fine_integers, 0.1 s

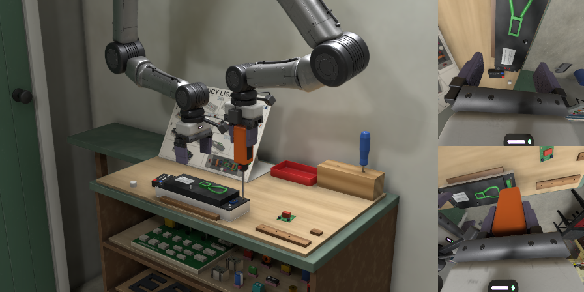R 120 -157 231, 0 0 -100, 17 -98 0, 42. L 65 -4 161, 0 0 -100, -99 -17 0, 94. Base. Camera -922 -1266 737, 62 72 -33, 76 -65 -1
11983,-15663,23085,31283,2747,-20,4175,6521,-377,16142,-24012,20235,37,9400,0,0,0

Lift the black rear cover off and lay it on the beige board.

11982,-15664,22585,31289,2741,-23,3186,6519,-355,16116,-24010,20233,36,9400,5,-15,-1
